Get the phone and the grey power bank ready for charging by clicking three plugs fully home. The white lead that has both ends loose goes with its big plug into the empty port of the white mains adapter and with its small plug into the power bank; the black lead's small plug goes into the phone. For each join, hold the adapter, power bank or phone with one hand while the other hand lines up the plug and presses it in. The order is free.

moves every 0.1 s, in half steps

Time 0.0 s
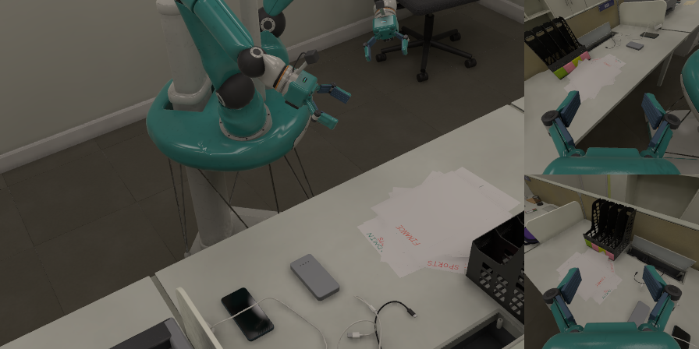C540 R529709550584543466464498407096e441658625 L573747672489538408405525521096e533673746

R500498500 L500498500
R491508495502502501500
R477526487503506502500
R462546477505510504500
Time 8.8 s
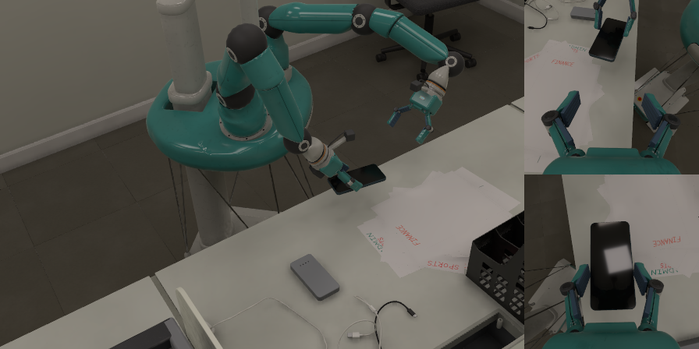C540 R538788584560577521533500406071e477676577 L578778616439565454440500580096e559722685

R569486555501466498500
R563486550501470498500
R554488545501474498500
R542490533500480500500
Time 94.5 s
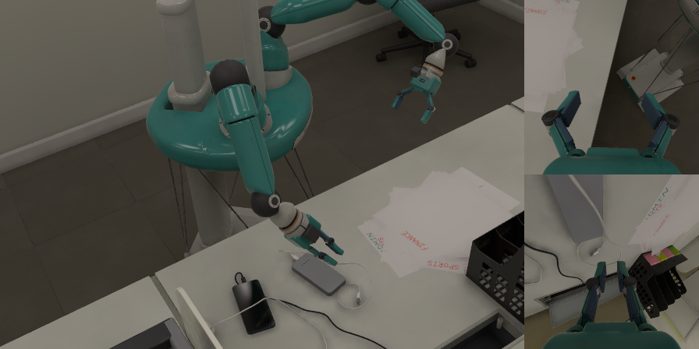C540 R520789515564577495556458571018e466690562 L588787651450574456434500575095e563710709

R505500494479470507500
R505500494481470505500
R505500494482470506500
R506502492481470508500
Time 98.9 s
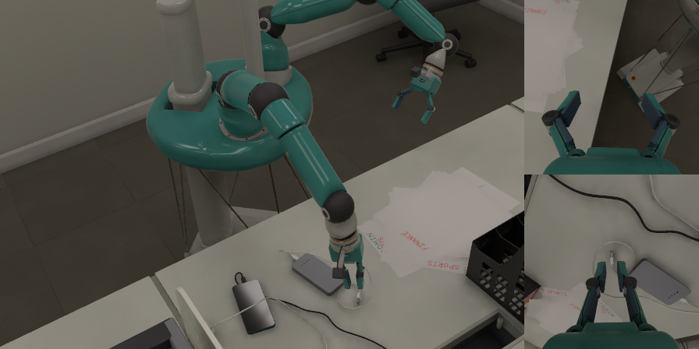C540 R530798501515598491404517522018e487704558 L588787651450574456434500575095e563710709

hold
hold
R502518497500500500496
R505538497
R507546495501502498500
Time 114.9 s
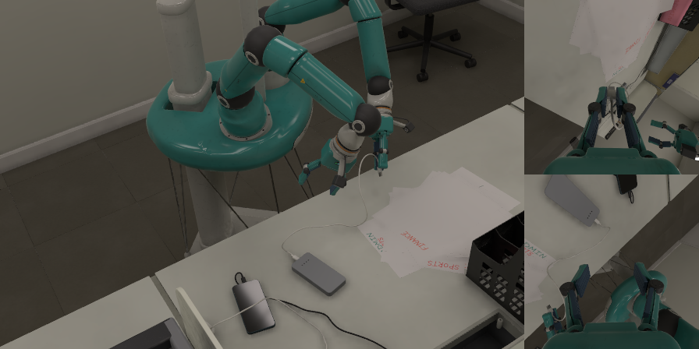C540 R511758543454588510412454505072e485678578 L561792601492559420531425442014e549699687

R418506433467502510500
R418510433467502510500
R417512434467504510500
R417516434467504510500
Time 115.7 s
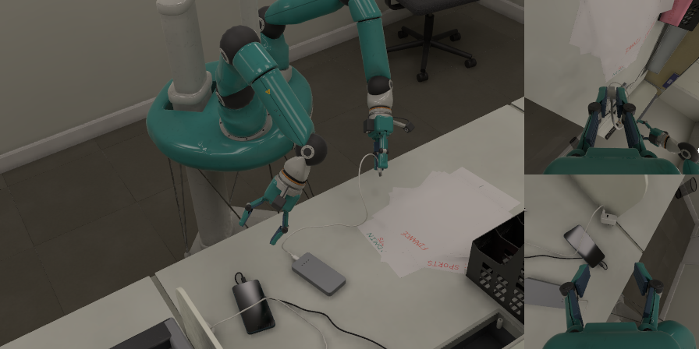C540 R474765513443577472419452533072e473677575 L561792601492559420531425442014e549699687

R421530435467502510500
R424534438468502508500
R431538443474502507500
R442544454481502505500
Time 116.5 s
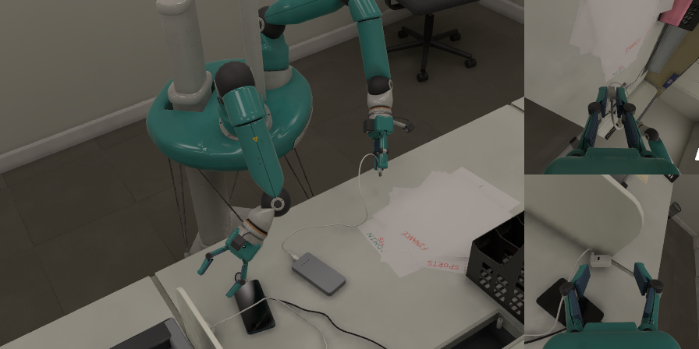C540 R450784493436560453424457549072e469692561 L561792601492559420531425442014e549699687

R481556488
R486544492
R489530494
R494514498
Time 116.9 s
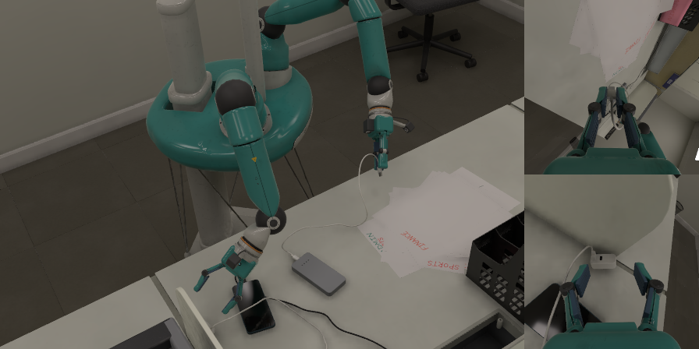C540 R446794490436560453424457549072e468700556 L561792601492559420531425442014e549699687

hold
hold
hold
hold
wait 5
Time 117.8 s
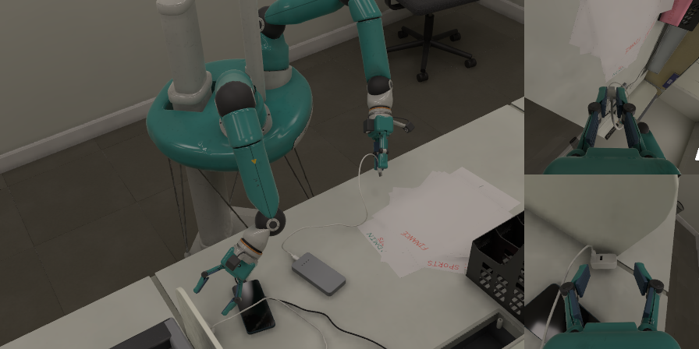C540 R446795490436560453424458549072e468700556 L561792601492559420531425442014e549699687

R495512493498500499496
R490528487
R486534486498498499500
R486532486
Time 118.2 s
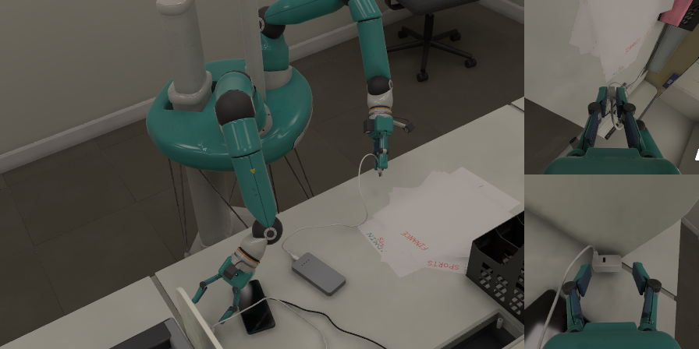C540 R444801488437560452423459549068e468705554 L561792601492559420531425441014e549699687

R487526487498498499500
R490520490
R491516493
R491514493
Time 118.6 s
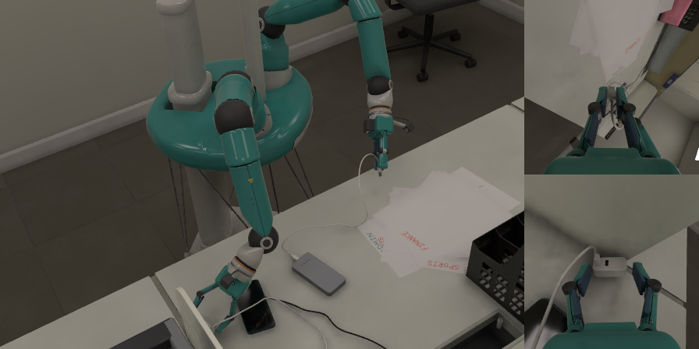C540 R442806485437560451423459549068e467710551 L561792601492559420531425442014e549699687

R491514493
R491512493
R495506496
hold
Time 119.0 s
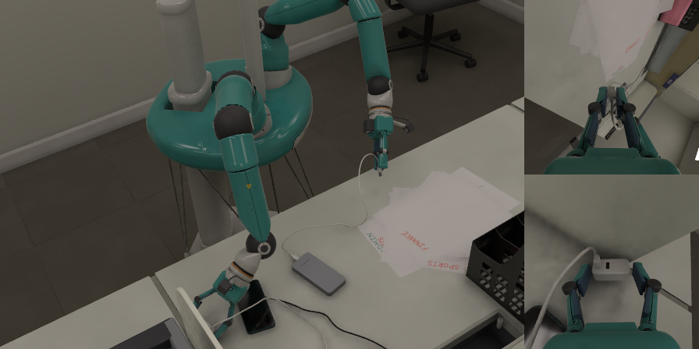C540 R441809484437560451423459549068e466713550 L561792601492559420531425442014e549699687

R500498500
R500498500500500500480
hold
hold
hold
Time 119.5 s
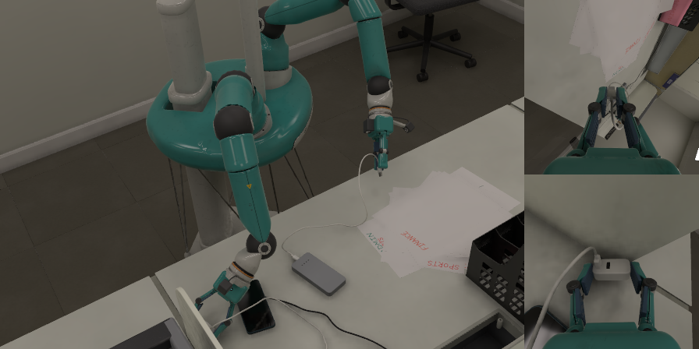C540 R441809484437560451423459549060e466713550 L561792601492559420531425442014e549699687

hold
hold
hold
hold
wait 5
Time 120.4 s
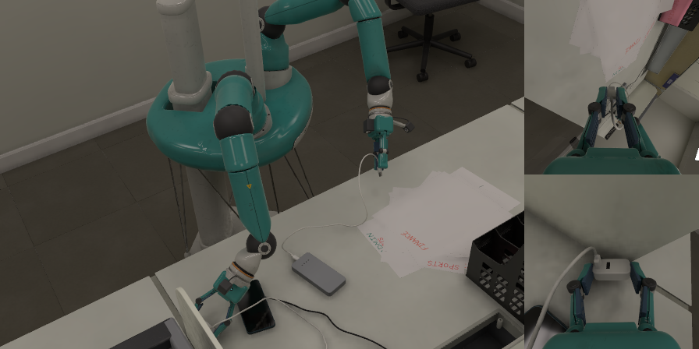C540 R441809484437560451423459549059e466713550 L561792601492559420531425442014e549699687

R511480506
R521462509
R525448507
R526438500
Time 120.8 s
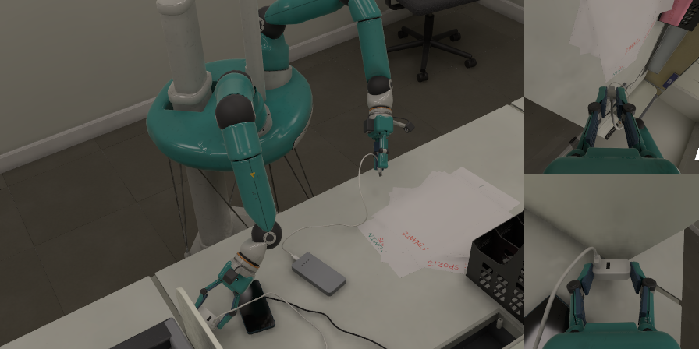C540 R445800486437560451423459549059e468707553 L561792601492559420531425442014e549699687

R527424491
R528412487
R528408484499500502500
R526408483
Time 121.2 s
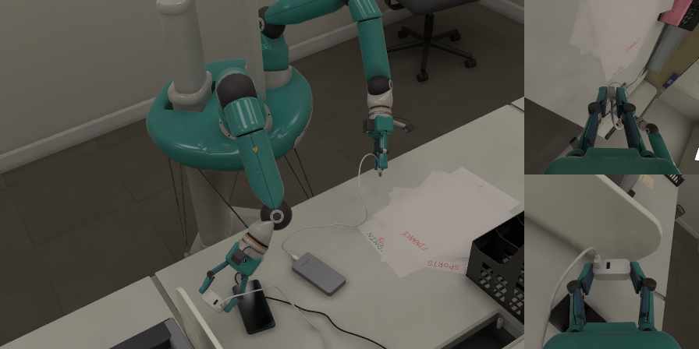C540 R452782483437560451423459549059e470697558 L561792601492559420531425442014e549699687

R526406483
R527404485
R529400490
R529398492
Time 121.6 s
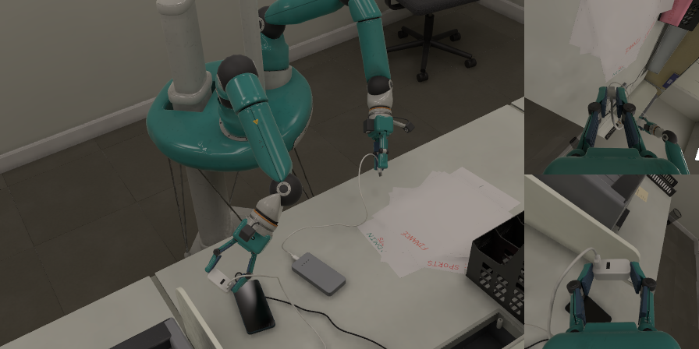C540 R458760480437560451423459549059e471688564 L561792601492559420531425442014e549699687

R528396494
R526396493
R526398490
R526400490
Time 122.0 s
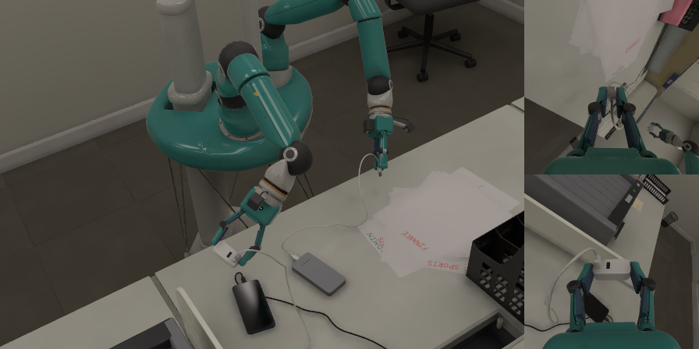C540 R465738478437560451423459549059e472683569 L561792601492559420531425442014e549699687

R525406491
R521418493
R514438496
R509456495
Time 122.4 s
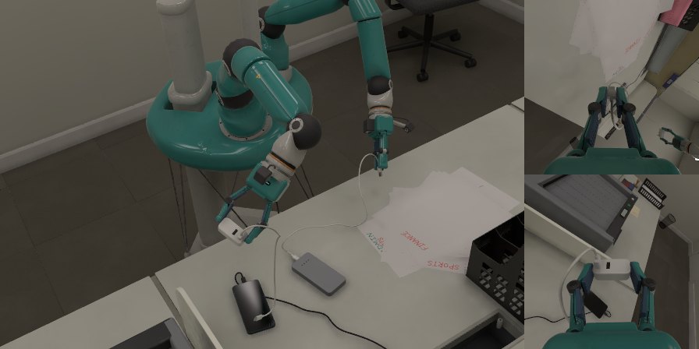C540 R469722477437560451423459549059e474682570 L561792601492559420531425442014e549699687

R504476495
R500492500
R499498502500500500500
hold
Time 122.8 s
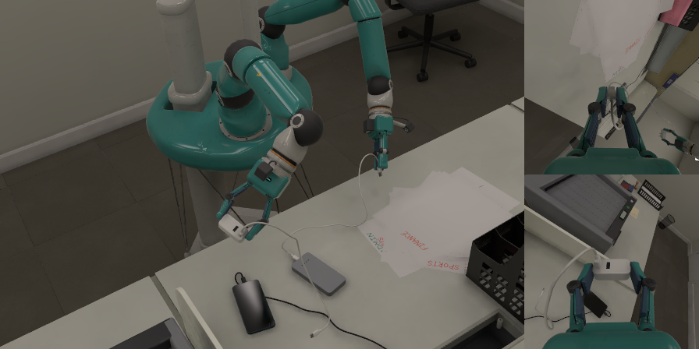C540 R469720477437560451423459549059e475682570 L561792601492559420531425442014e549699687

hold
hold
hold
hold
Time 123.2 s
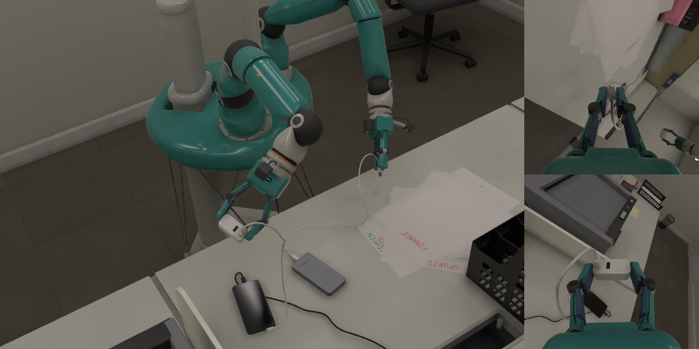C540 R469720477437560451423459549059e475682570 L561792601492559420531425442014e549699687

hold
hold
hold
hold
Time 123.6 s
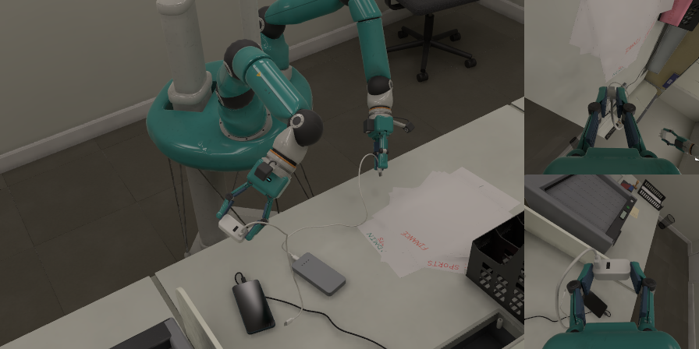C540 R469720477437560451423459549059e475682570 L561792601492559420531425442014e549699687

hold
hold
hold
hold
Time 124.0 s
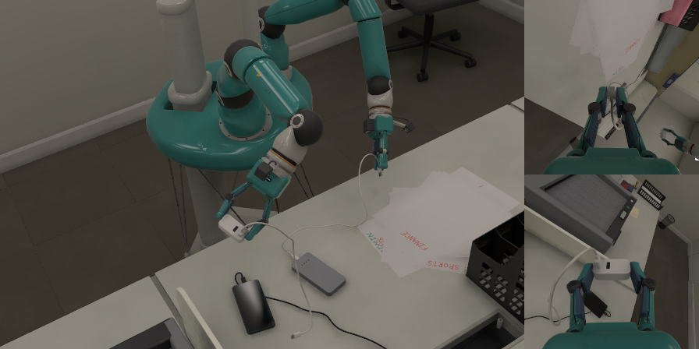C540 R469720477437560451423459549059e475682570 L561792601492559420531425442014e549699687

hold
hold
hold
hold
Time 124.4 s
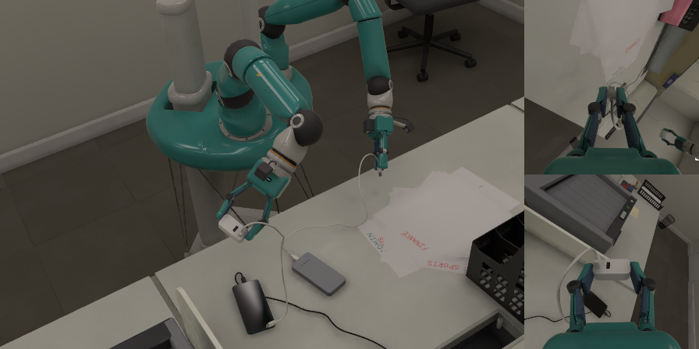C540 R469720477437560451423459549059e475682570 L561792601492559420531425442014e549699687

hold
hold
hold
hold
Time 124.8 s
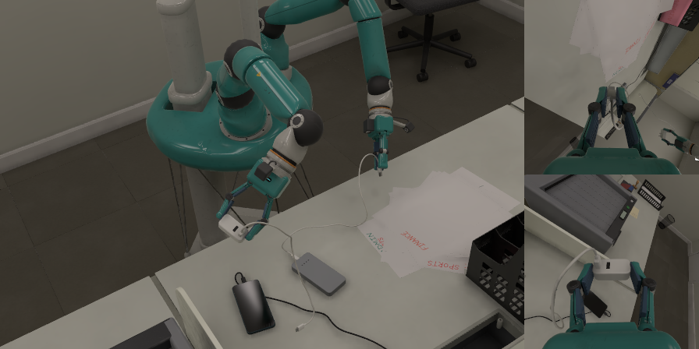C540 R469720477437560451423459549059e475682570 L561792601492559420531425442014e549699687

hold
hold
hold
hold
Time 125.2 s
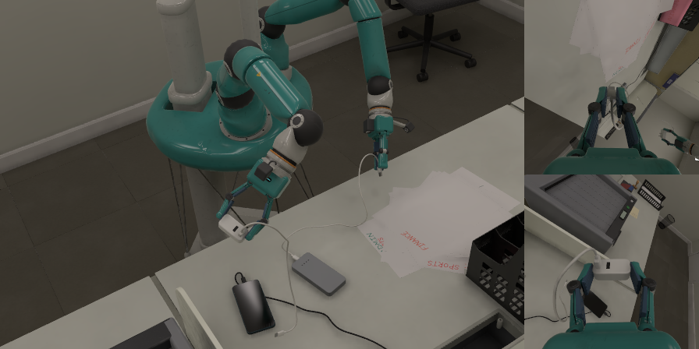C540 R469720477437560451423459549059e475682570 L561792601492559420531425442014e549699687

hold
hold
hold
hold
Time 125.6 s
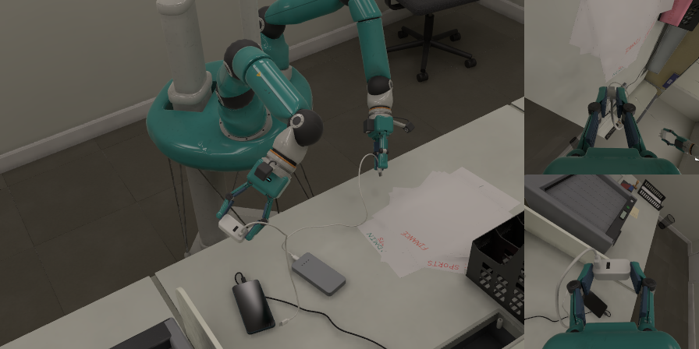C540 R469720477437560451423459549059e475682570 L561792601492559420531425442014e549699687

hold
hold
hold
hold
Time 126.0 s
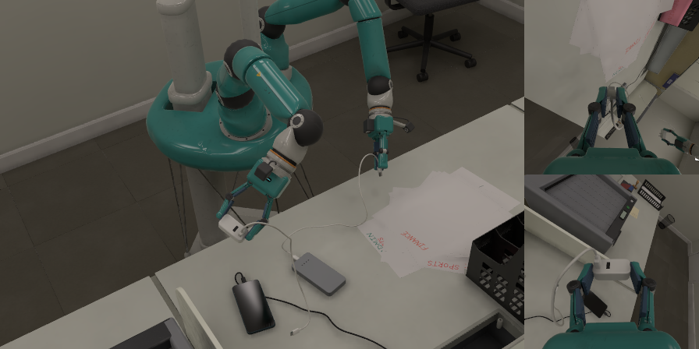C540 R469720477437560451423459549059e475682570 L561792601492559420531425442014e549699687

hold
hold
hold
hold
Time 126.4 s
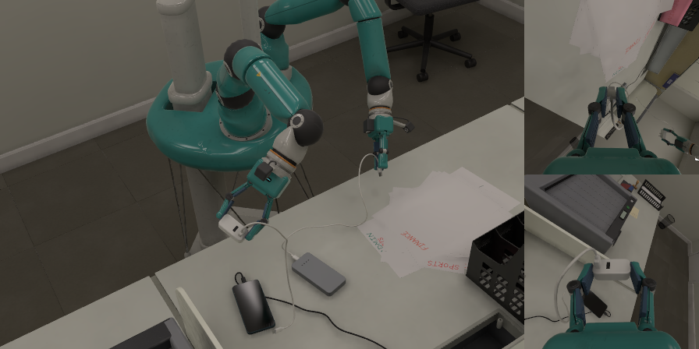C540 R469720477437560451423459549059e475682570 L561792601492559420531425442014e549699687

hold
hold
hold
hold
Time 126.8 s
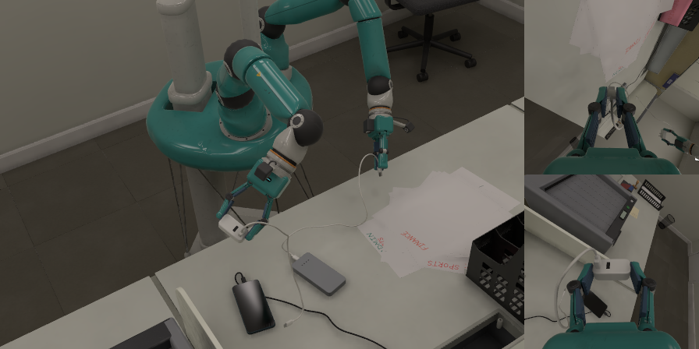C540 R469720477437560451423459549059e475682570 L561792601492559420531425442014e549699687

hold
hold
hold
R517498514498504493500 L499492507501496506500
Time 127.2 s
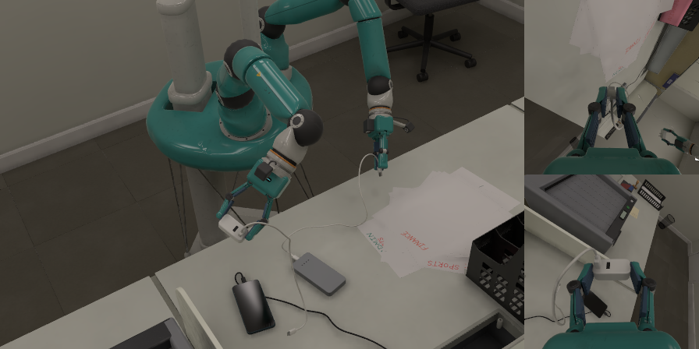C540 R470720477437560451423460549059e475682570 L561792601492559420532425442014e549699687

R539500528495510483500 L502488514500492513500
R555498543493514477500 L505486517500490513500
R566498552494516472500 L505486517500488513500
R572502554494518469500 L502486517502488514500
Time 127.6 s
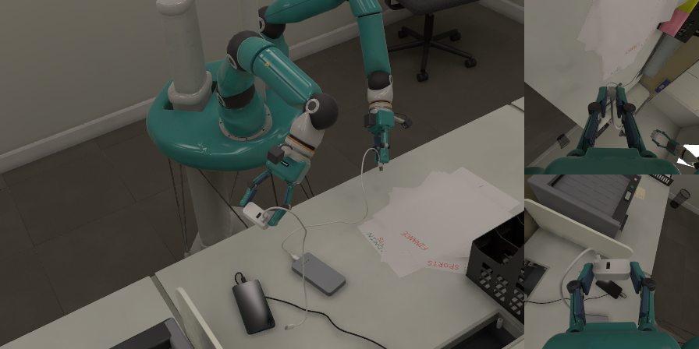C540 R483721487444569454423477559059e477679574 L562789605493559419544429445014e550697690

R573502555494520469500 L502486517502488514500
R573502555494520469500 L502486517502488514500
R573502555492518468500 L503486515502488514500
R573500555491518470500 L503486515500490513500
